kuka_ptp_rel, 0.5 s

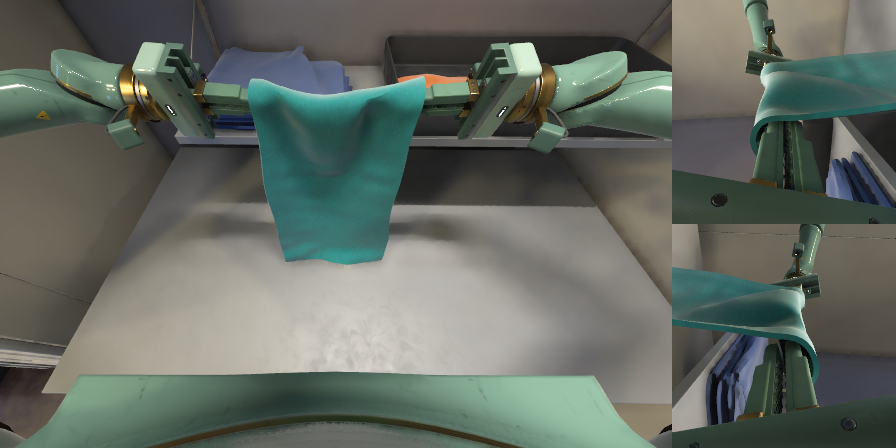R joints 107 61 -107 109 -7 49 143, 455 -107 385, 2 100 -7, -26 7 96, 5. L joints 106 61 -106 107 -8 52 143, 457 109 383, -1 -100 -7, 25 7 -97, 4. Torso joints 341. Base. Head 0 56. Camera 136 0 565, 56 0 -83, 0 -100 0

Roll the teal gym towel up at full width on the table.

R: PTP_REL {A1 -2.13, A2 -1.39, A3 -2.33, A4 -1.91, A5 1.91, A6 0.93, A7 -4.90}
R: GRIP(6.9)
L: PTP_REL {A1 -2.81, A2 -1.26, A3 -1.26, A4 -2.06, A5 0.91, A6 1.00, A7 -3.96}
L: GRIP(0.0)
SET_torso({t1 18.7})
